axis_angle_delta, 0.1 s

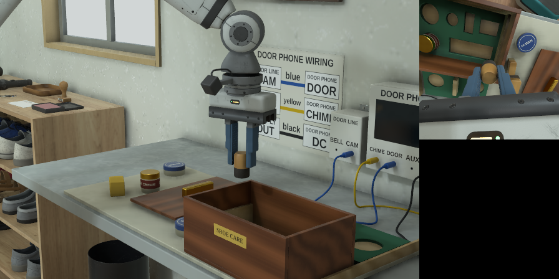R 585 -280 170, 0 1 -100, -58 81 0, 27. Base. Camera 138 -1320 479, 34 91 -24, 94 -35 0

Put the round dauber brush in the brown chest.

position: -1.0 -5.6 0.5; rotation: 0.00 0.01 -1.00 1.5; gripper: 0.0
